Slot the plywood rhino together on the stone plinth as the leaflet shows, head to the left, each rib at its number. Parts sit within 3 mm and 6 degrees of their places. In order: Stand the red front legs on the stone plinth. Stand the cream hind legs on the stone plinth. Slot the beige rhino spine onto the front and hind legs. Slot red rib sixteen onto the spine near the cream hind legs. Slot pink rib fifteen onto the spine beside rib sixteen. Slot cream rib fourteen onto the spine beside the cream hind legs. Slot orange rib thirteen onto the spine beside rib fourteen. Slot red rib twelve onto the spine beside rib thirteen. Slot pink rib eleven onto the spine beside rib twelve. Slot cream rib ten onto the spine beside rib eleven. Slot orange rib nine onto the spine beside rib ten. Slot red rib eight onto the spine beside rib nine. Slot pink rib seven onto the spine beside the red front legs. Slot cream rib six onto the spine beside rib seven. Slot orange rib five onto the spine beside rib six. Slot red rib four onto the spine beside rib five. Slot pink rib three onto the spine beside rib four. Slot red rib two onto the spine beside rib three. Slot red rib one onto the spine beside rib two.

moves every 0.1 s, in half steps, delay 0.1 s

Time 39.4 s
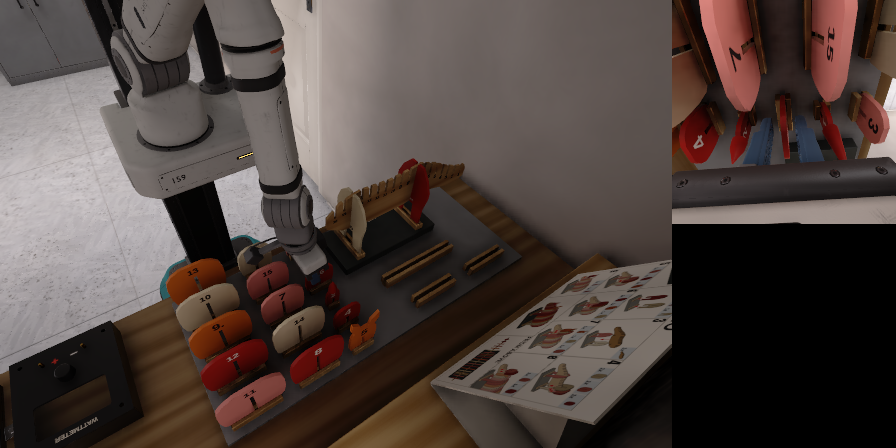C548 R490667360514598510447499585024e465519372

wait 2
R500500500
hold
R500500500500500498476
hold
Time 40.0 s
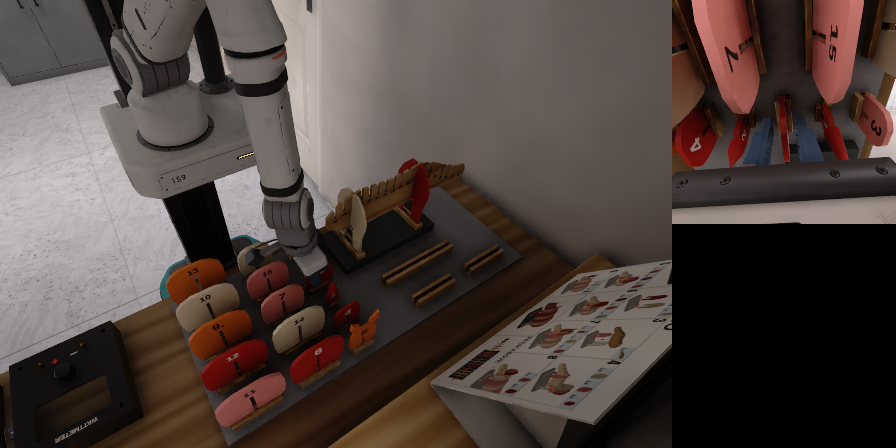C548 R491668360514598510447499585024e466520371

R500500500500500500500
hold
hold
hold
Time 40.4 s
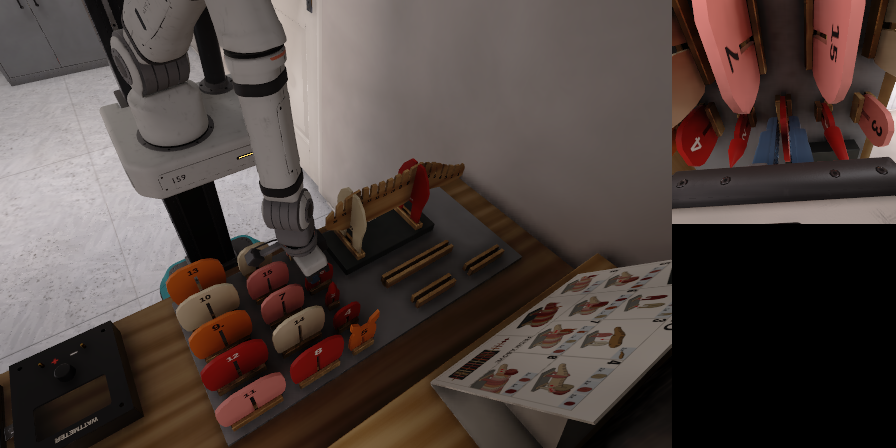C548 R491668360515598510447499585006e466520371

R498498500
R500492500
R500484500
R500472500500498500500
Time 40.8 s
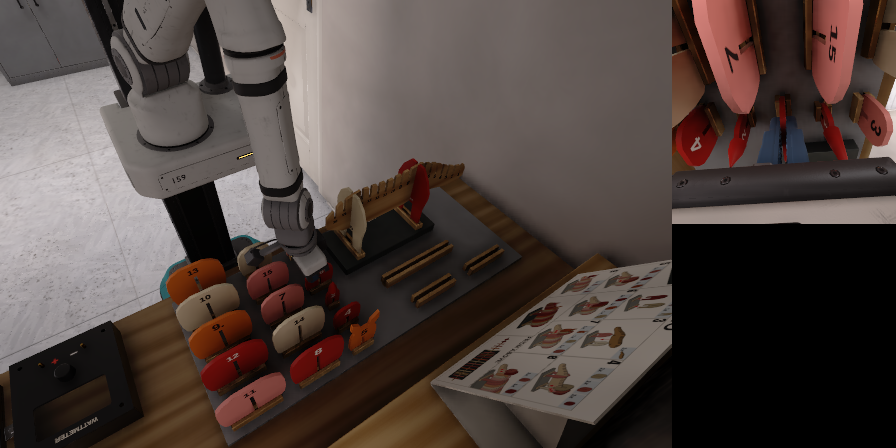C548 R490667360514598510447499585005e466519371

R500462500500494500500
R498462502500486500500
R498464502500478500500
R500460502500470500500
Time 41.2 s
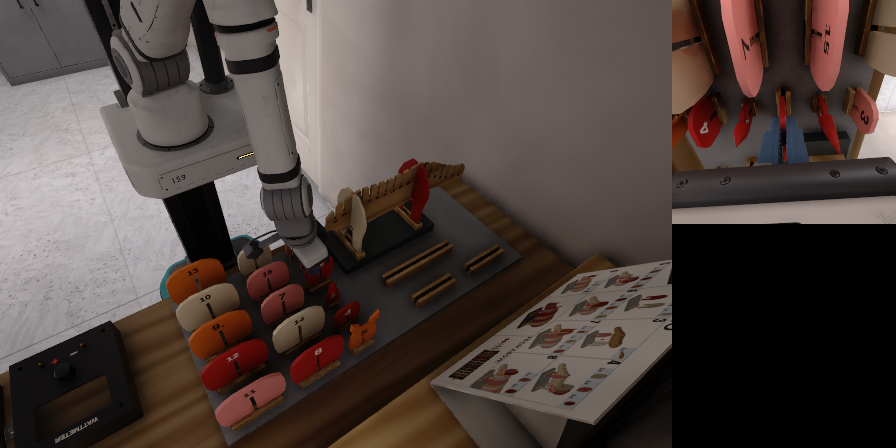C548 R490660361514598511442499582005e463514375

R502456502500466500500
R500454502500464500500
R501454504500462500500
R501454504500462500500
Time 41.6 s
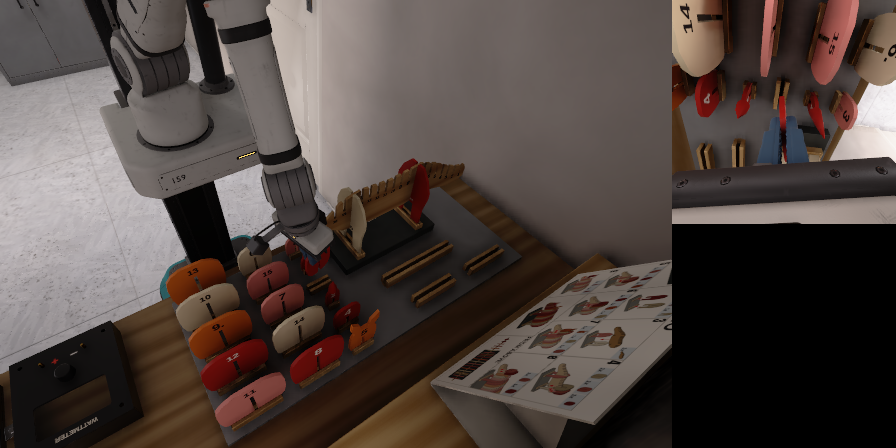C548 R491653361512598513427499568005e459508379

R503454506500464500500
R503454506500464500500
R503454508500462502500
R505454509500462500500
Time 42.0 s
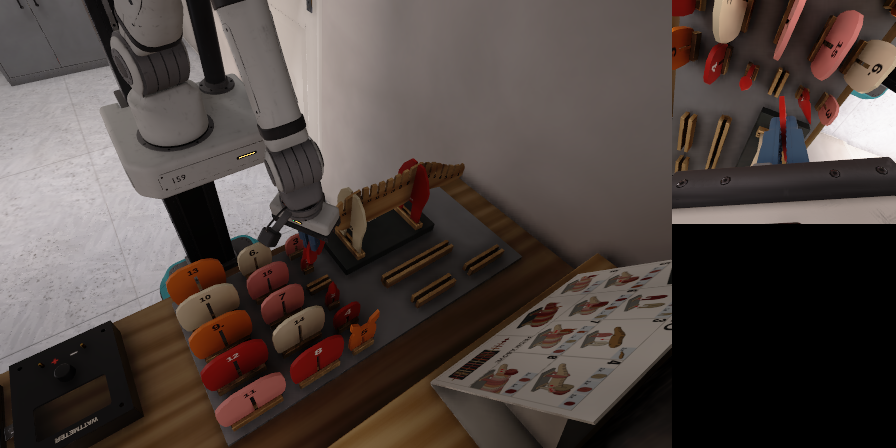C548 R491642362507598516410500543005e455503385

R507454511500462500500
R508456513500464500500
R510458515500464500500
R512460517500464500500
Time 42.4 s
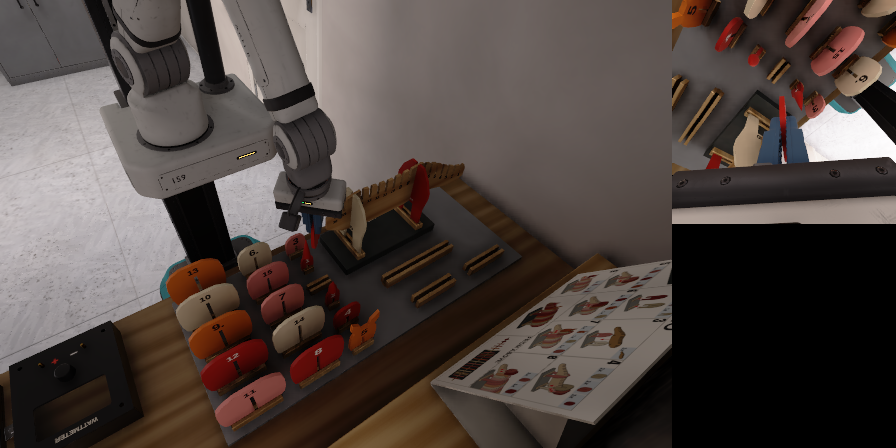C548 R492632364502598517401500516005e452498391

R517464522500462500500
R519470526500462500500
R522476529500462500500
R524480531502464500500
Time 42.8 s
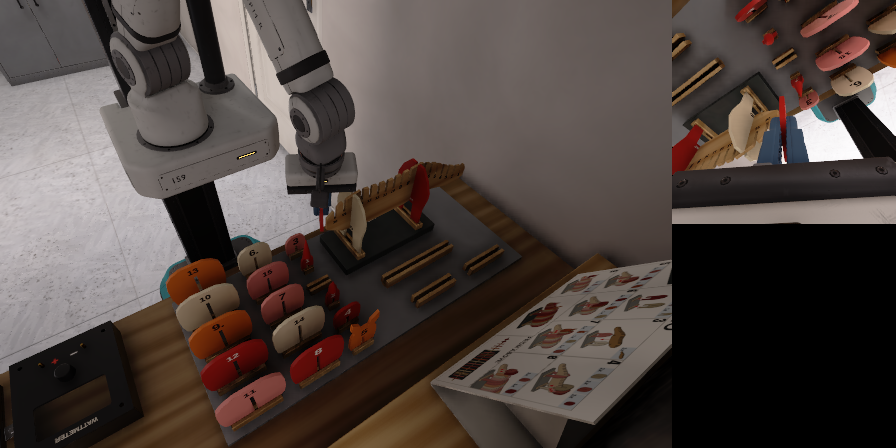C548 R495625369498598517401500489005e450495396

R526484533502464500500
R526488533500464500500
R524492531500468500500
R519498526500474500500
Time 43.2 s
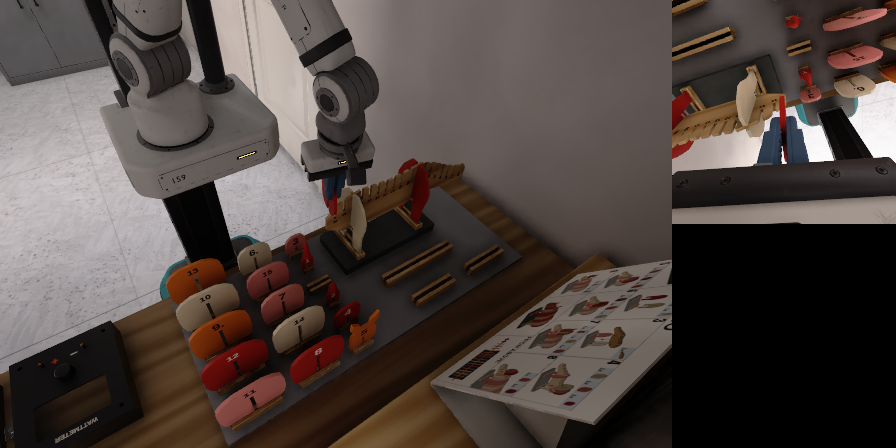C548 R501621376493598516407500462005e452495401

R514504518500480500500
R509508511500486500500
R503508506500492500500
R500506502
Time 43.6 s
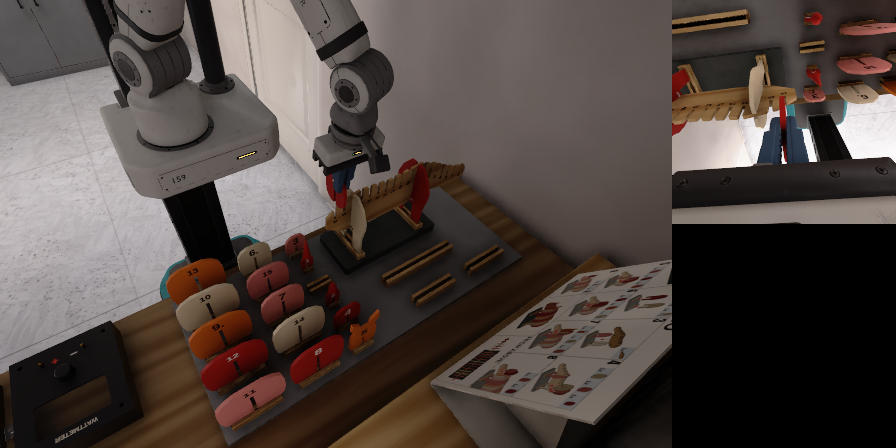C548 R504622380490598515414500448005e455495403

hold
hold
hold
R498502500
R498506500500500502500
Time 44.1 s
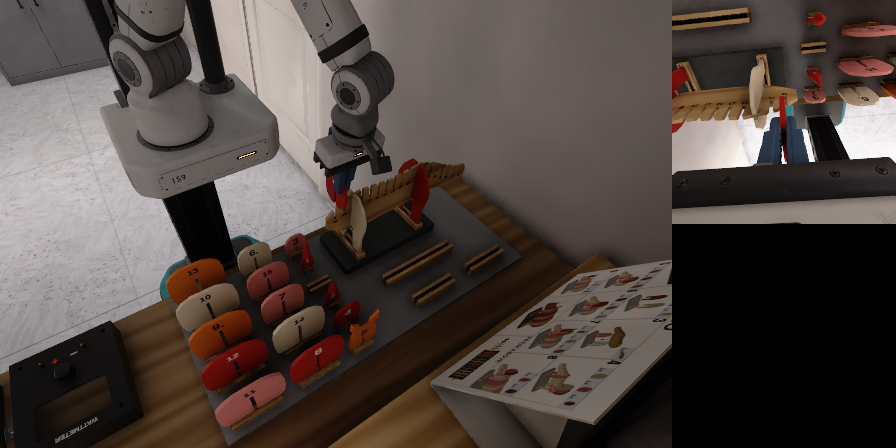C548 R504622380490598515415500447005e456496403

R498518500
R500528500
R500534500
R500538500
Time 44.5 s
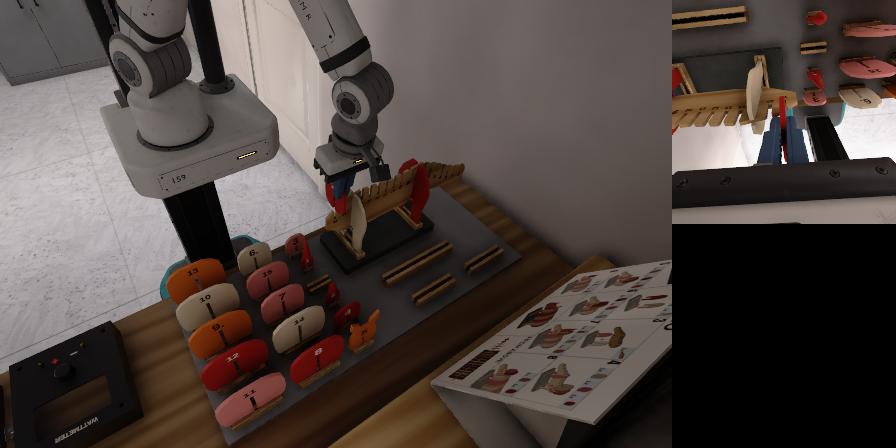C548 R504627380489598515415499447005e458497401

R500536500
R500534500
R500532500
R500532500
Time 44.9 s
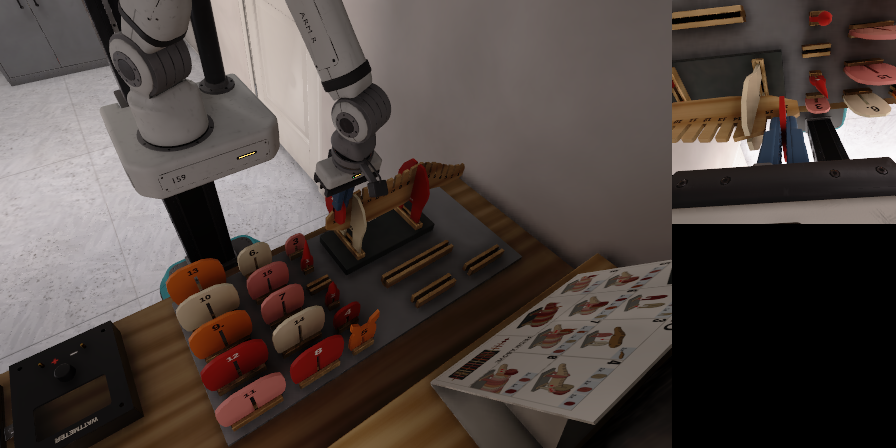C548 R504634380489598515415499447005e462501399

R500532500
R500534500
R500530500
R500522500
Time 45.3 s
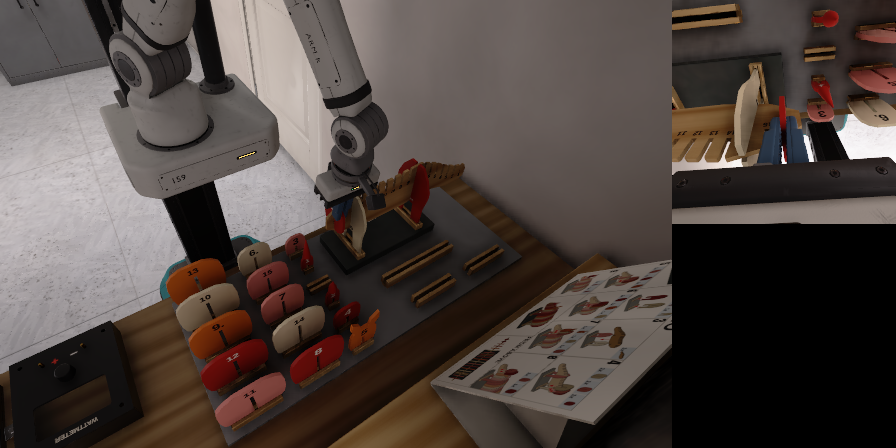C548 R504641380489598515415499447005e467505396

R500512500
hold
hold
R500502500500502500510
R500502500498502500507
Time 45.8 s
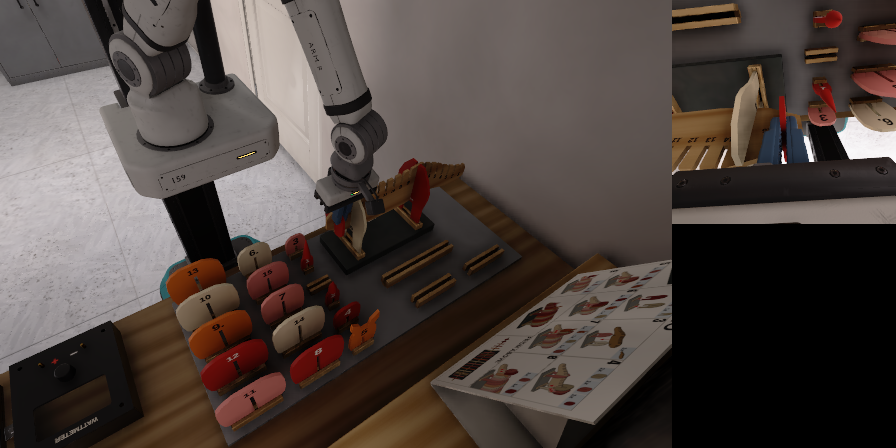C548 R504644380489598515415499447005e469506395

hold
hold
R500494500
R502484498
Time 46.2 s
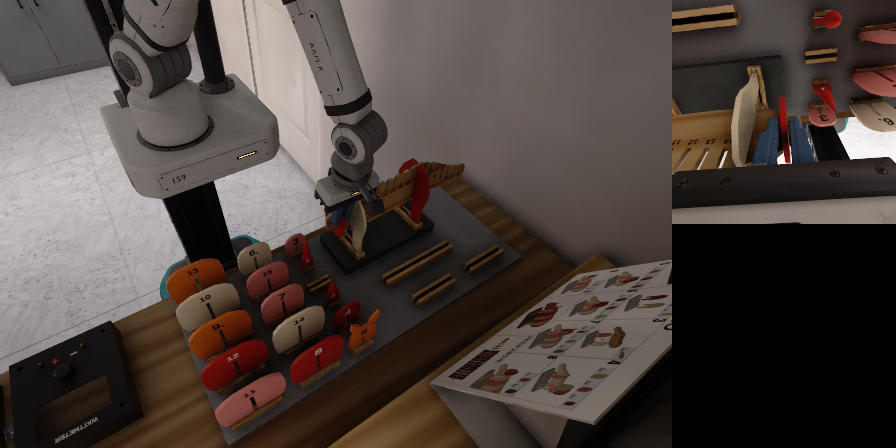C548 R504644380489598514415498448012e469506395

R503466496
R503446494
R499438494500506500500
R495438495500516500500
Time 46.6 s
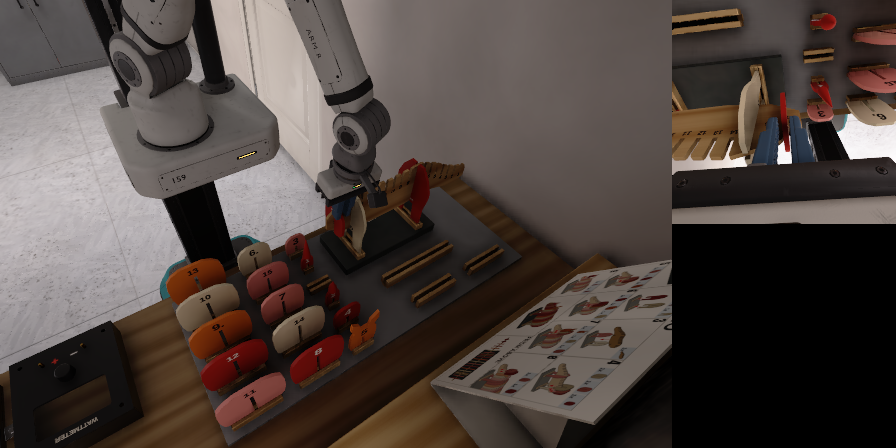C548 R504639379489598514415498448012e465503397

R485452492498526500500
R472474485496534502500
R463494478496538502500
R461506477496538501500
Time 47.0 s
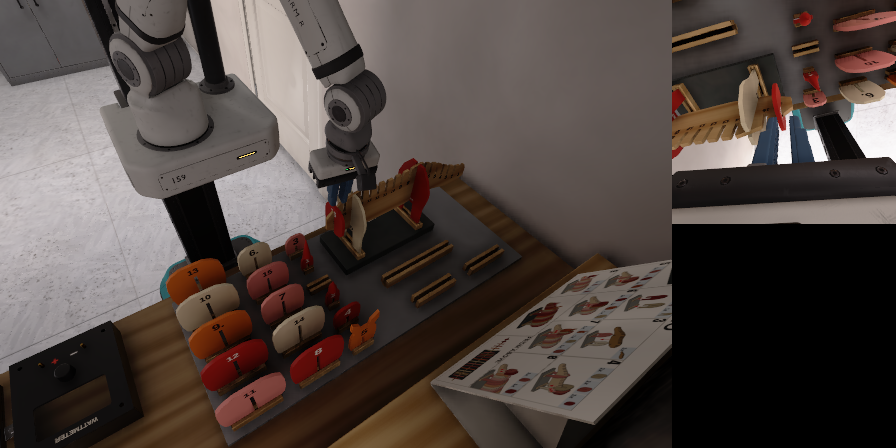C548 R501628377492599514407497463012e457497400

R461512479496536501500
R461514479494536501500
R463518478494538501500
R463520478494538501500
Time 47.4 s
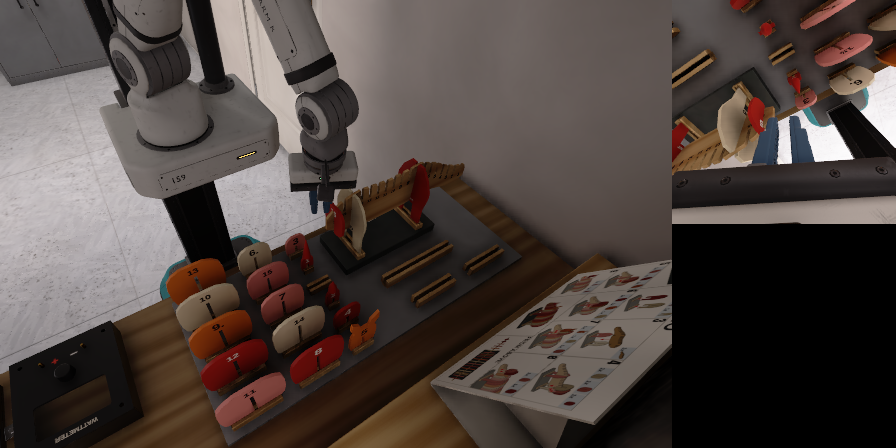C548 R493630372495599513401496490012e453496397

R463522480496538501500
R463522480496538502500
R463522478496538502500
R465522478494536501500
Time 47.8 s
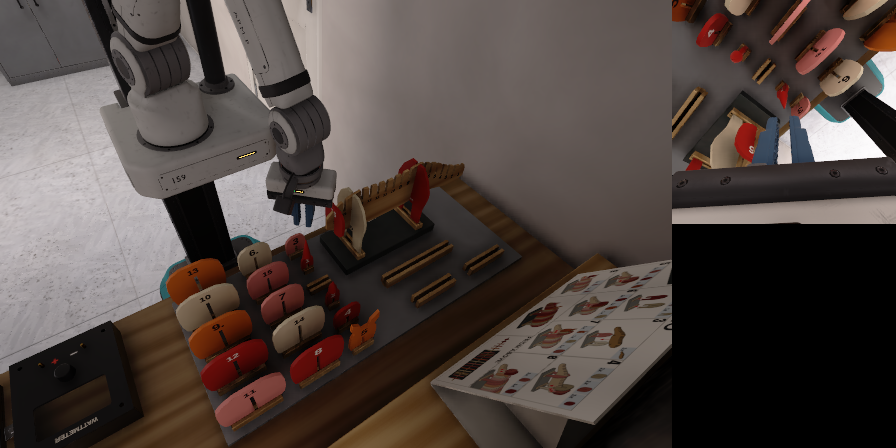C548 R486634369497599511401496515012e451496394

R463522480494536501500
R463522480494538501500
R463524480496538501500
R463524480496538502500
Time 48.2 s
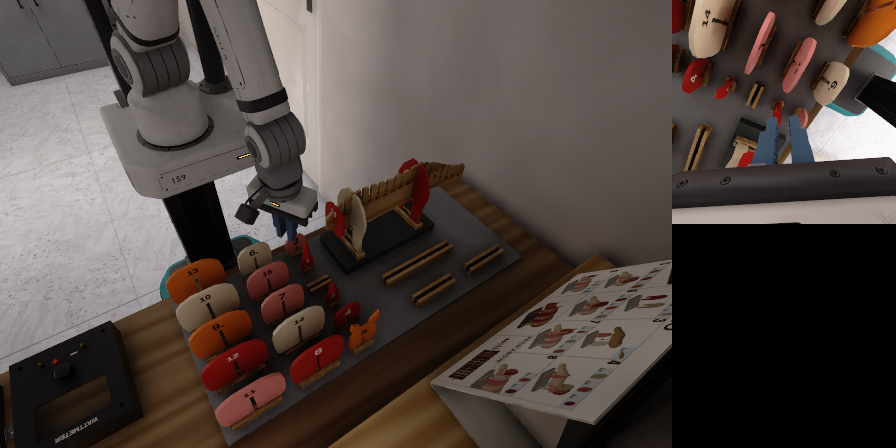C548 R478639364499600507411496545012e449497389

R465524480494536503500
R465524480494536501500
R465526480494536501500
R467526482496536501500
